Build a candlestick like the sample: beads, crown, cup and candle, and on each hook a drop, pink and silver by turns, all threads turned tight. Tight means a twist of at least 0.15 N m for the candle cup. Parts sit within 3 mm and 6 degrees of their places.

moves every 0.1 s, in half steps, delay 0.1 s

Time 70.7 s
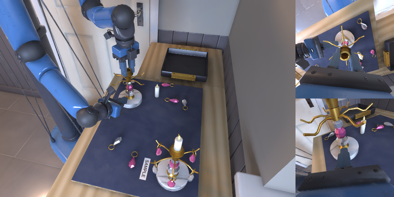C545 R476655403546543578586499449000e395593404 L480624412500600500586500551029e439584477

L502504501501606498500
L502504501501606498500
L502504501501608498500
L504504501499608498500
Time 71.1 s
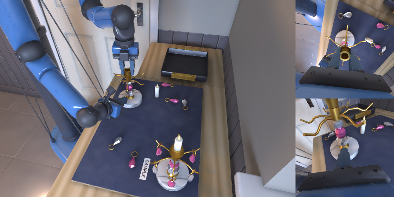C545 R476655403546543578586499449000e395593404 L480624412500600500599500484029e439584477

L504504501499606498500
L504504501501606498500
L504504501501606498500
L504504501501606498500
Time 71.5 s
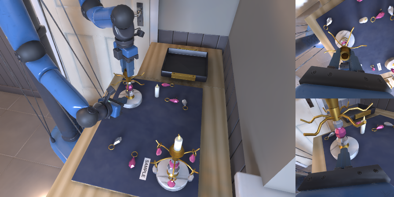C545 R476655403546543578586499449000e395593404 L480624412500600500548500412029e439584477

L504504501501608498500
L504504501501606498500
L504504501501606498500
L504504499501604498500
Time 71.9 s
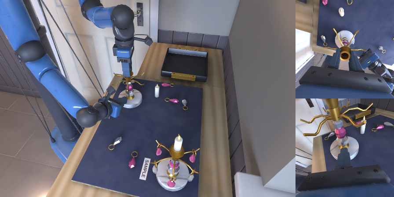C545 R476655403546543578586499449000e395593404 L480624412500600500469500405029e439584477

L504504499501584498500
L504504499500560500515
L504504499500532500500
hold
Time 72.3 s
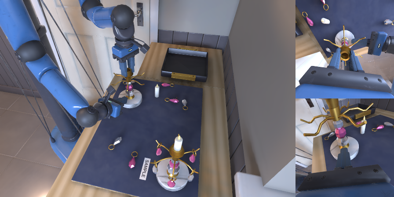C545 R476655403546543578586499449000e395593404 L480624412500600500429500429029e439584477

L504504499499502498500
hold
L501504498500500500500
hold
